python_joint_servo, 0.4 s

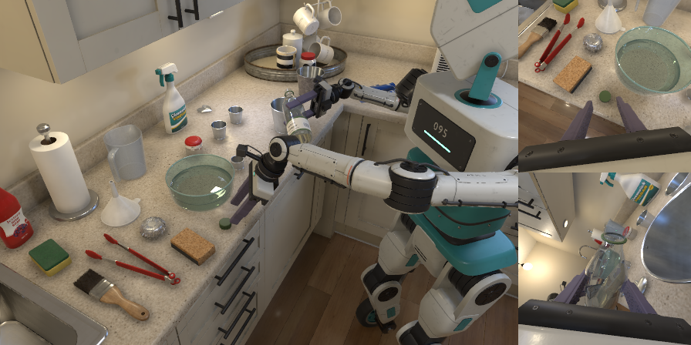R joints -49 27 61 121 -55 47 10, 356 -469 144, 95 30 -12, -4 -26 -97, 74. L joints 96 -8 -104 54 -97 57 55, 632 -132 67, 45 -23 -86, -26 -96 11, 56. Torso joints 390. Camera 783 640 807, -22 -76 -61, -96 28 -1
right.servo_j([-0.858, 0.476, 1.069, 2.108, -0.965, 0.828, 0.167])
right.gripper.move(0.074)
left.servo_j([1.670, -0.148, -1.814, 0.944, -1.685, 1.000, 0.951])
left.gripper.move(0.056)
torso.move(0.390)

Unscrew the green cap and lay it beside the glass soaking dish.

right.servo_j([-0.858, 0.476, 1.069, 2.108, -0.963, 0.827, 0.172])
right.gripper.move(0.064)
left.servo_j([1.758, -0.072, -1.781, 1.100, -1.666, 1.063, 1.014])
